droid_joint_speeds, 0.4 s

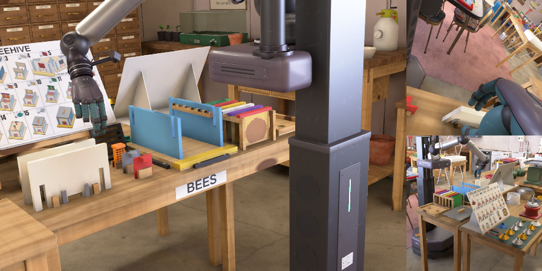R joints -14 71 41 76 -9 64 -118, 373 359 164, -1 -1 -100, -95 30 1, 34, tips 15 22 124, 23 71 125, 6 71 125, -10 41 66, -21 39 60. Torso joints 811. Base. Camera -789 969 501, 74 -62 -28, -65 -76 -5

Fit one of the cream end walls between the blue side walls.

[-0.57, 0.32, 0.03, -0.76, -0.15, 0.48, -0.17, 0.64, 0.000, 0.000, 0.000, 0.000, 0.000, 0.000, 0.000, 0.000, 0.000, 0.000, 0.000, 0.000, 0.000, 0.000, 0.000, 0.000, 0.000, 0.000, 0.000]
